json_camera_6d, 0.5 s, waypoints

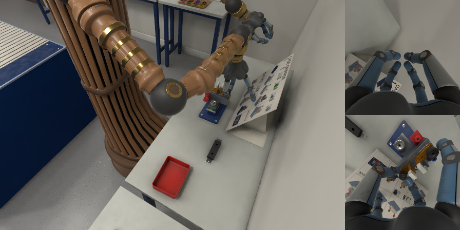R 276 -119 980, 6 66 75, 53 -66 54, 26, tips 0 -23 179, 117 0 176, 0 23 178, -120 0 175. L 531 -437 1134, 79 44 42, 32 -89 34, 19, tips 0 19 179, 20 0 179, 0 -19 179, -19 0 179. Base. Camera 845, 0 -63 -78
{"right": {"position": [0.276, -0.119, 0.980], "rotation": [-0.848, -0.362, 0.387, 0.526, -0.659, 0.538], "gripper": 0.026, "thumb": [0.000, -0.023, 0.179], "index": [0.117, 0.000, 0.176], "middle": [0.000, 0.023, 0.178], "ring": [-0.120, 0.000, 0.175]}, "left": {"position": [0.531, -0.437, 1.134], "rotation": [-0.520, 0.136, 0.844, 0.318, -0.886, 0.339], "gripper": 0.019, "thumb": [0.000, 0.019, 0.179], "index": [0.020, 0.000, 0.179], "middle": [0.000, -0.019, 0.179], "ring": [-0.019, 0.000, 0.179]}, "base": [0.000, 0.000, 0.000]}

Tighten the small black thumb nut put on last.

{"right": {"position": [0.275, -0.119, 0.980], "rotation": [-0.947, 0.317, -0.053, -0.283, -0.745, 0.604], "gripper": 0.028, "thumb": [0.000, -0.023, 0.179], "index": [0.143, 0.000, 0.160], "middle": [0.000, 0.024, 0.179], "ring": [-0.145, 0.000, 0.159]}, "left": {"position": [0.532, -0.438, 1.135], "rotation": [-0.520, 0.136, 0.843, 0.318, -0.886, 0.339], "gripper": 0.019, "thumb": [0.000, 0.020, 0.179], "index": [0.020, 0.001, 0.179], "middle": [0.000, -0.020, 0.179], "ring": [-0.019, 0.000, 0.179]}, "base": [0.000, 0.000, 0.000]}
